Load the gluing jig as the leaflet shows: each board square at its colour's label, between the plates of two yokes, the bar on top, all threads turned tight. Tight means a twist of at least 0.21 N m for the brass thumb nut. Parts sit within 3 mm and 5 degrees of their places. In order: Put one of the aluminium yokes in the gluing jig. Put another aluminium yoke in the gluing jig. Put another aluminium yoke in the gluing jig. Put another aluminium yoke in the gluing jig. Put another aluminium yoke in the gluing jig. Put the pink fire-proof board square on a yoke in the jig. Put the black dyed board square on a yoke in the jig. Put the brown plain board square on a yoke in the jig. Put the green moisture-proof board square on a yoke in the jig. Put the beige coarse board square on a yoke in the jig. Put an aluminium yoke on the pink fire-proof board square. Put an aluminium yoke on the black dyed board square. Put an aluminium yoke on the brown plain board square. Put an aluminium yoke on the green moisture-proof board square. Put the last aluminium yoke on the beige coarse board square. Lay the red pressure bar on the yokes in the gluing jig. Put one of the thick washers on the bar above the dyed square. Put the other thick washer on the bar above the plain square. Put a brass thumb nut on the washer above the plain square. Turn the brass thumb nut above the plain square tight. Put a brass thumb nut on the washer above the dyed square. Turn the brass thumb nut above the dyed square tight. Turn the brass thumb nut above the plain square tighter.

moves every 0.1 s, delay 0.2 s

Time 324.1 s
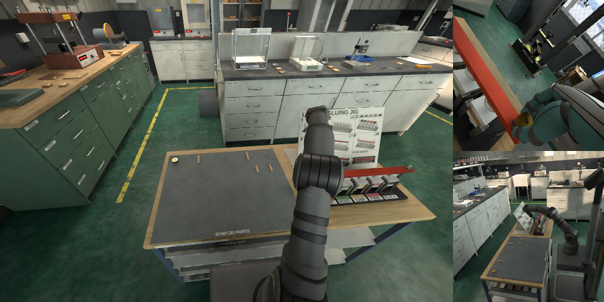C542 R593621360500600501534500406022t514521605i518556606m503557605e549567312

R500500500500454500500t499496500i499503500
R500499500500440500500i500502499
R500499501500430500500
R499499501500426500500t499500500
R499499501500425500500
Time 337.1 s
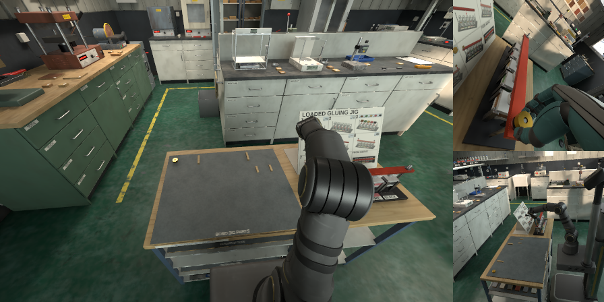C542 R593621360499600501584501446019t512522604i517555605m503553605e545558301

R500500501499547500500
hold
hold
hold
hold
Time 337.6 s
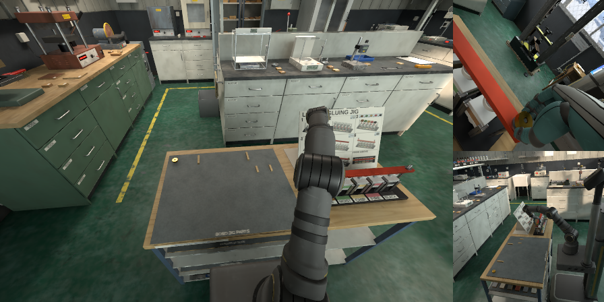C541 R591621358501600501527500404019t511523604i517555606m503554605e550568311

Rt503510498i500492498m500497499
R501499501499498501500t501502500i500498500m500499500
R501499501499495501500t500499500i500501500m500501500
R500499501500491500500t500499500i500501500m500502500
R500500501500483500500t500498500i500502500m500502500
R500499500500472500500t500498500i500502500m500503500
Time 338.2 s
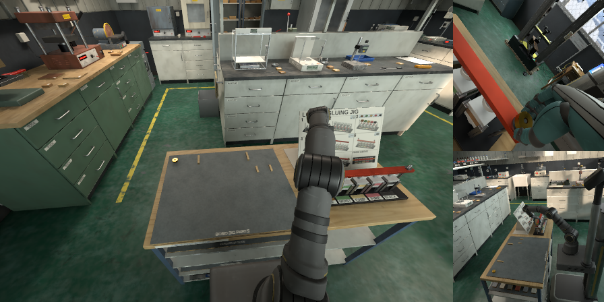C542 R593621360500600500530500404023t511521605i517557606m503555605e551568313

R500500500500454500500t500497500i500503500m500503500
R500499501500439500500t500498500m500503500
R500499501500429500500t501499500
R499499501500425500500
R499499500500424499500
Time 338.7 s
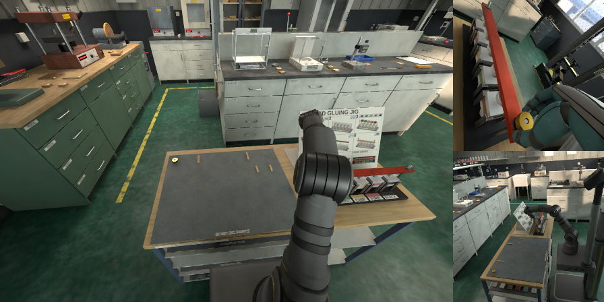C541 R591621358500600501581501441029t511518604i517561606m503559605e544557299

R499499500500424499500t501500500
R499499500500428499500m501501500
R499500500500433500500i500499499
R500500500500440500500
R501499500501446500500
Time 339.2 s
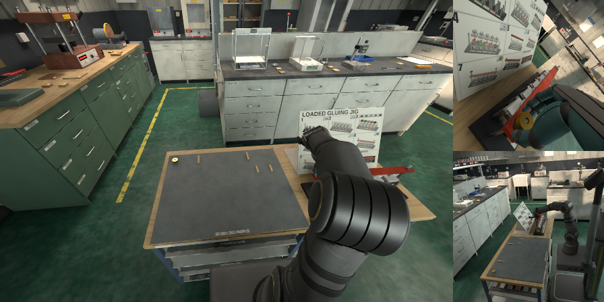C542 R592621360499600499592501540029t512518604i517560606m504560605e542549279

R502498500501450500500
R502498500501453500500
R502499500501453500500
R502499501501452501500
R502499501501449501500
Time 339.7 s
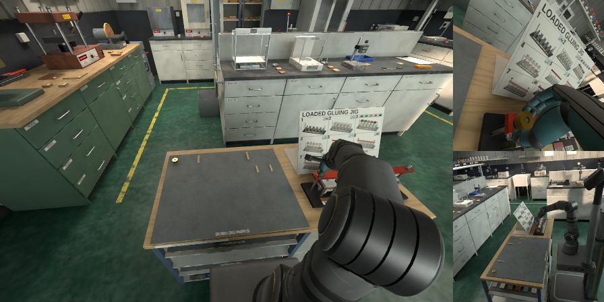C542 R592621360500600499542501591029t512518604i517560605m504560605e542548274

R501498502501441501500
R500499502501433501500
R500499502501426501500
R500500501501424501500
R501500500500423501500
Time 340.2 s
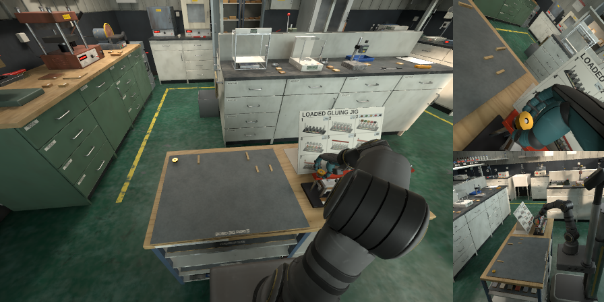C542 R592621360501600499460501592029t512518604i517560605m504560605e551552286

R501500499500423501500
R501500499499423501500
R501501499499429501500
R500501499499450501500
hold
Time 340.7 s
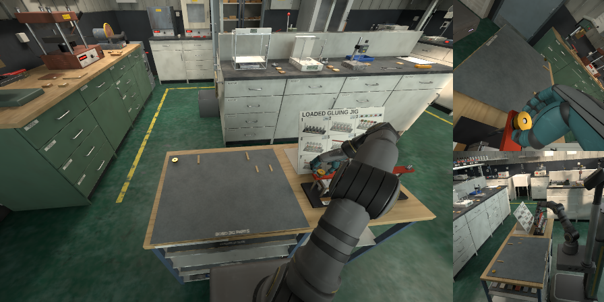C542 R592621360501600501400501508029t513518605i517560605m504560605e566567303

hold
R500500500499498500500
hold
hold
Rt500501500i500501500m500499500
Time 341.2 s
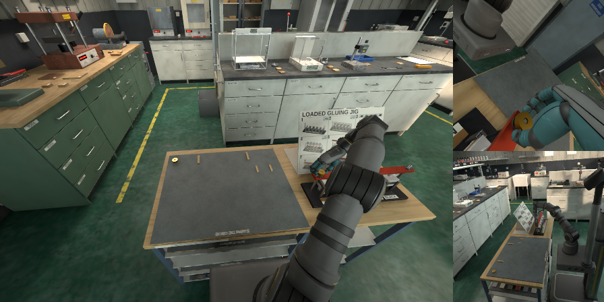C542 R592621360500600500401500485029t513518605i517560605m504560605e568571307

R500499500500501500500t500505500i500496500m500495500
R500499500500503500500
R500499500500505500500t500505500m500495500
R500499500500508500500t500499500i500496500m500495500
R500500500500517500500i500501500m500494500
R500500500500528500500t501505499i500499500m500499499
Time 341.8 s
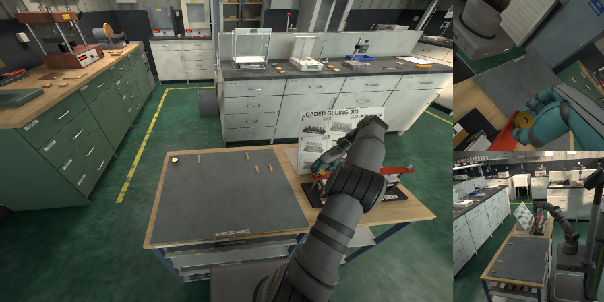C542 R592621360500600500401500489023t512520605i518557605m504555606e568571307

R500500500500546500500t501513497i500496499m500498498
R500500500500561500500t502519495i500491498m500496498
R499499500500571500500t503518495i500490497m500495498
R499499500500575500500m500494498
R499499500500576500500
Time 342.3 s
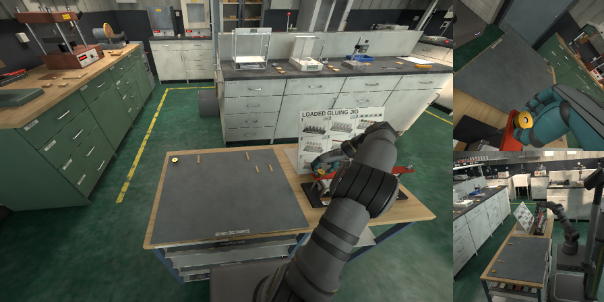C541 R591621358500600500409500541020t511522604i518556605m504554605e560559294

R499499500500576500500
R499499500500571500500
R499499500501566500500
R499499500500559499500
R499499501501554499500
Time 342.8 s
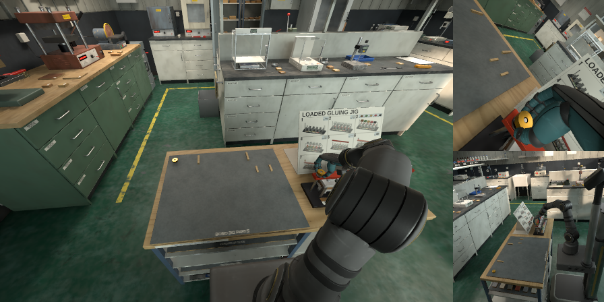C542 R592621360499600499490501600020t511522604i518555605m504554605e546549279

R499499501500549499500
R498499502501547499500
R499499502500548500500
R499499502501550499500
R500499502500555499500
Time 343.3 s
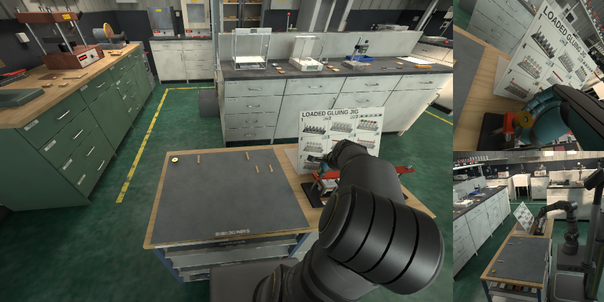C542 R592621360499600499560501580020t512523604i518556605m504555605e542548274

R500499502500562498500
R501499502500569499500
R501499502500574498500
R501499502499576499500
R501499502499577499500t505517495i499490497
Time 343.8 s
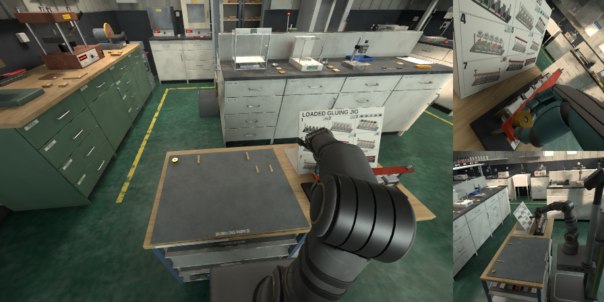C542 R592621360498600501600502509020t512523604i518556605m504554605e542551287

R501499501499577499500
R500499501499577499500
R500499501499569500500
R501499501499548500500
hold
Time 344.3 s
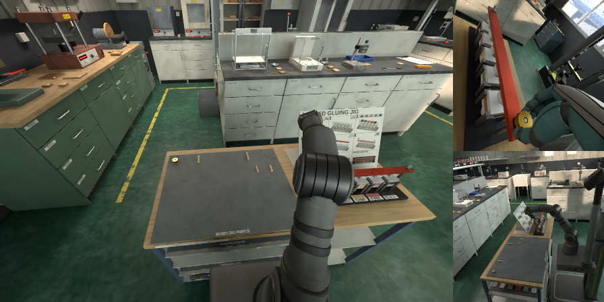C542 R593621360500600501554501416020t512522604i518556605m504554605e548565310

R501499500
hold
hold
R501499500500499500500t503515496i499491498m500495498
R501499500500498500500t501507498i500496499m500498499
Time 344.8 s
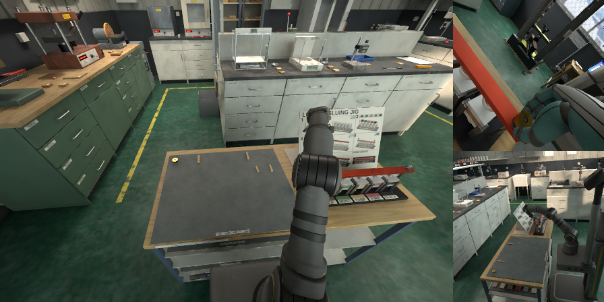C541 R591621358500600500526500403020t513523604i518556605m503554605e549569312

R501499500500495500500t500499500i501500500m500501500
R501499500499492500500i500501500
R501499501499483500500t500499500i500502500m500502500
R501499501500472500500t500498500i500503500m500502500e492482483
R500499500500454500500t500498500i500503500m500503500
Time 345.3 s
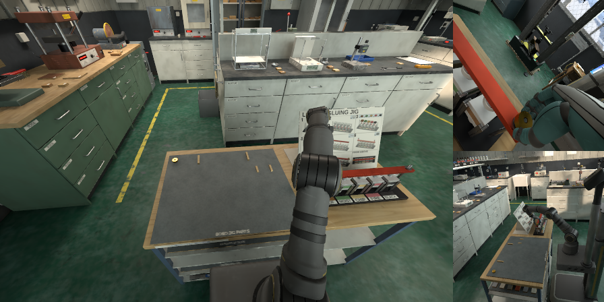C541 R591621358500600500532500405023t512520605i518557605m503555605e548567311

R500499500500439500500i500501500m500503500
R499500500500428500500
R499500501500424500500m500502500
R499499501500422500500
R499499500500423500500
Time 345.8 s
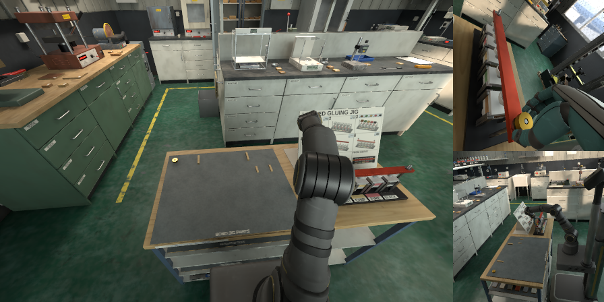C541 R592621358500600500587500451028t512518605i518560605m503559606e543555294

R499499500501428500500
R499500500501434500500i500501500
R500499500501440500500
R501499500501447500500
R502499500501451500500
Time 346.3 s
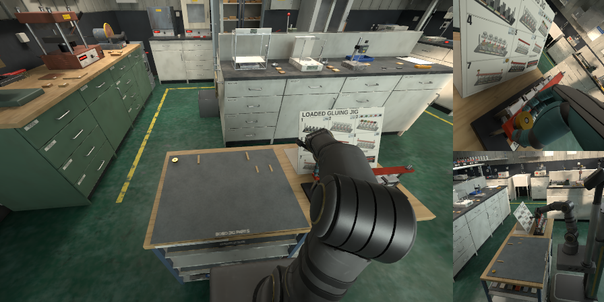C542 R592622360499600499587501549029t512518605i518560605m503560606e542548276

R502499500501454500500
R502499501501453500500
R502498501501451500500
R501499501501448501500
R501498502501440501500
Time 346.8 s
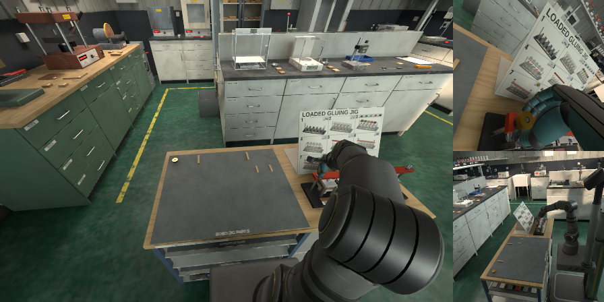C542 R592622360500600498535502594029t512518605i518560605m503560606e543548275

R500499502501432501500
R500499502501426501500
R500500501501423501500
R501500500500423502500
R501500500500422502500
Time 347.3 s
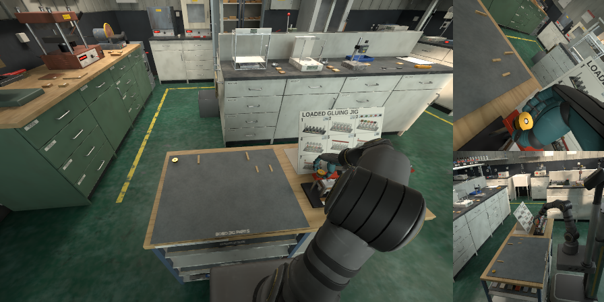C542 R592621360501600499449501586029t512518605i518560605m503560606e555554290

R501500499499422501500
R501501499499426501500
R500501499499447501500
hold
hold
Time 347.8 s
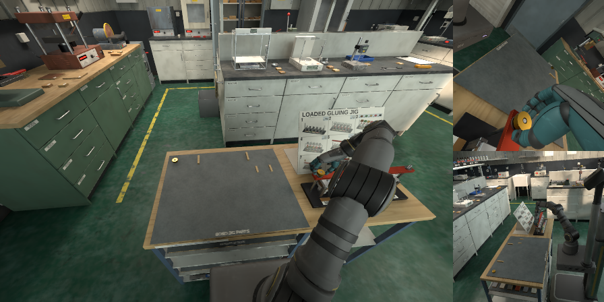C542 R592621360501600501400501495029t512518605i518560605m503560606e567570306

R500499500
hold
hold
hold
R500500500t500506500i500495500m500494500
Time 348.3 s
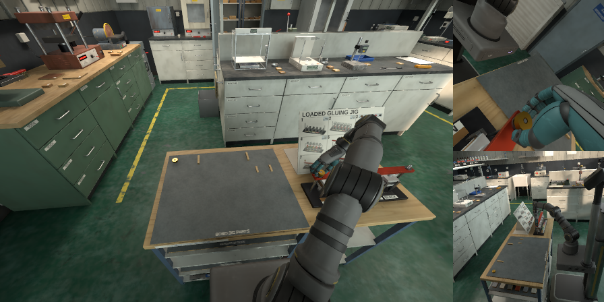C542 R592621360500600500402500480029t512518605i518560605m503560606e568572308

R500500500500502500500
R500500500500504500500i500495500m500494500
R499500500500508500500t501500500m500494500
R499500500500517500500t501504499m500498499
R500500500500529500500t501511497i499495498m500497498
R500500500500546500500t502518495i499492498m500496498
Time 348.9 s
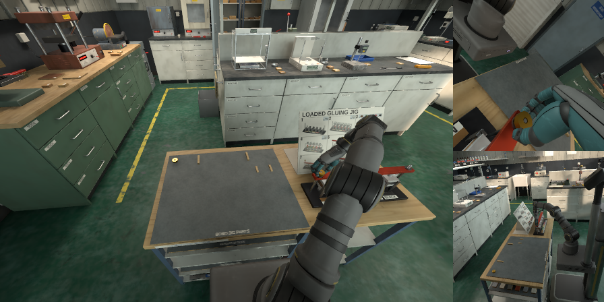C542 R592621360500600500401500485023t512520605i518556605m503554606e568571307

R500499500500561500500t502519494i499491497m500495498
R499499500500572500500t502518495i500490497
R499499500500576500500
R499499500500577500500m501495498
R499499500500576500500
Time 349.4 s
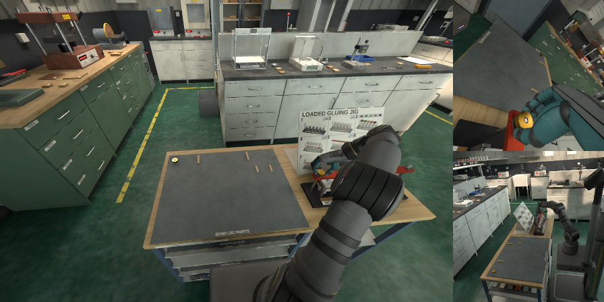C542 R592621360500600500417500556020t511522604i518555605m503554605e559557293

R499499500500572500500
R500500500500568500500
R500500500500561500500
R500500501500555499500
R500500501500549499500t504516495m500492497
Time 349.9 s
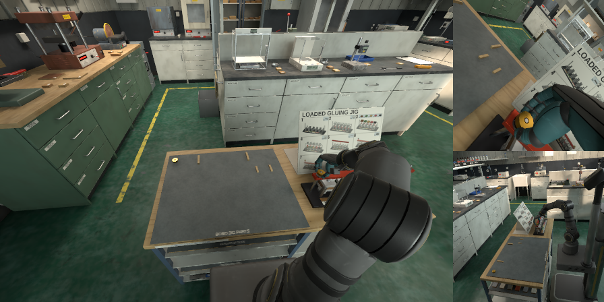C542 R592622360499600499506501600020t511523604i519555605m504555605e545549277

R500500501500546499500
R500500501501546499500
R500499501500548499500
R500499501500551499500
R501499501499559499500
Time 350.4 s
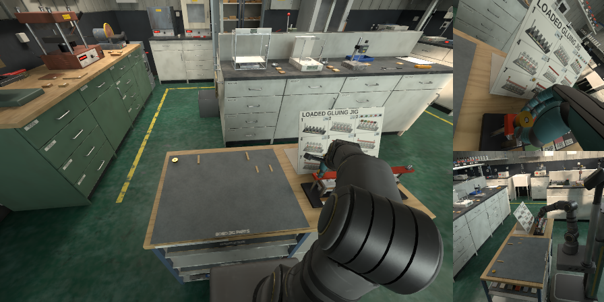C542 R592622360498600500569501573020t512523604i519556605m503555605e542548274

R501499501499567498500
R501499501499574498500
R501499501499577498500
R501499501499578499500
R501499500499578499500
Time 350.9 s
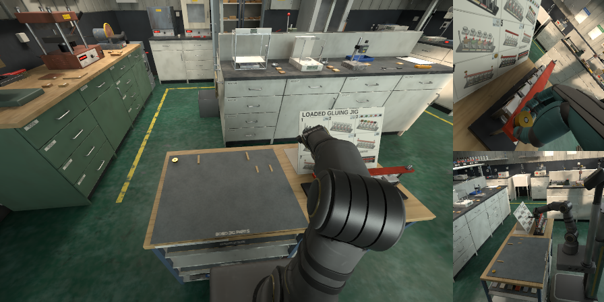C542 R593622360499600501600501493020t513522604i519555605m503555605e543552290

R500499500499577500500
R500500500499573500500
R500500500499552500500
R500499500499529500500
hold
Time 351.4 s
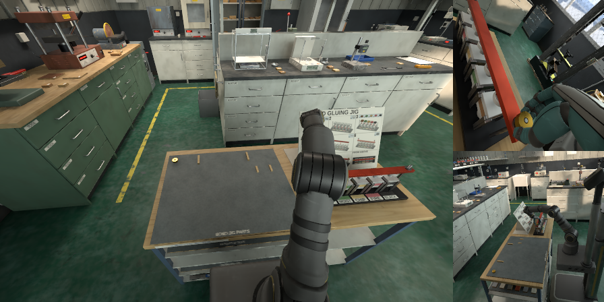C541 R591621358500600501541501409020t512522604i519555605m503555605e548567310

Rt503514496i499492498m500494498
Rt502512497i499494498m500495498
hold
hold
hold
